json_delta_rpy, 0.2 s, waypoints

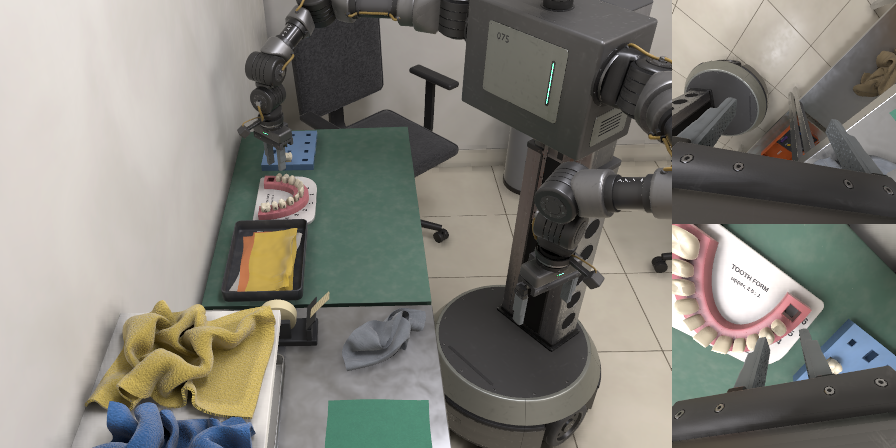R 481 -527 87, 0 -1 -100, 19 -98 1, 36. L 379 328 148, 0 -1 -100, 99 -14 0, 108. Base. Camera 1190 850 1096, -42 -65 -63, -82 58 -5

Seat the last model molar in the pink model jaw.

{"right": {"position": {"x": -55.5, "y": -55.0, "z": 0.3}, "rotation": {"roll": 0.5, "pitch": 0.1, "yaw": 17.2}, "grip": 0.37}, "left": {"position": {"x": -0.6, "y": 0.5, "z": 0.6}, "rotation": {"roll": 0.0, "pitch": 0.0, "yaw": 0.6}}}
